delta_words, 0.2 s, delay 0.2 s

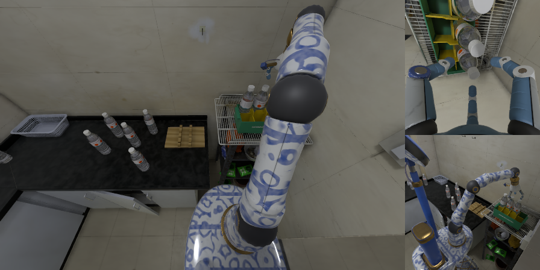R 346 342 581, 14 94 30, 41 -34 85, 76, tips 0 -45 147, 40 23 147, -40 23 147. Base. Head 0 52. Camera 850, 0 79 62, 100 0 0

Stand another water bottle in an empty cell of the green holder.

R left 96 up 8 near 28 tipaway 1 ccw 7 close 1t500500500i500500500m500500500 B500500500 E499500
